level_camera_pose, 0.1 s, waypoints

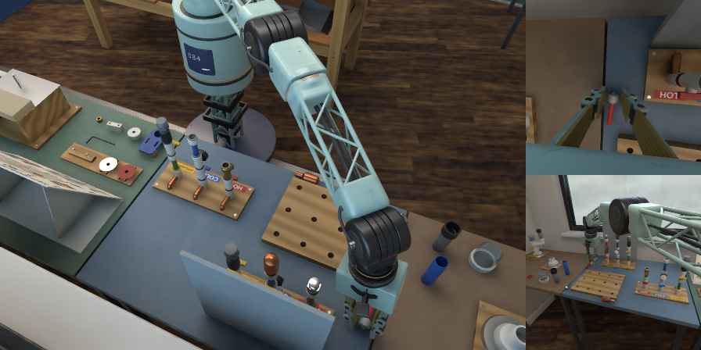R 218 946 274, 9 98 -15, -86 16 49, 36. Base. Camera 977, -2 80 60, 100 2 0
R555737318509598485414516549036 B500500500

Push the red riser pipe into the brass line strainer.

R555737318509598484415516550000
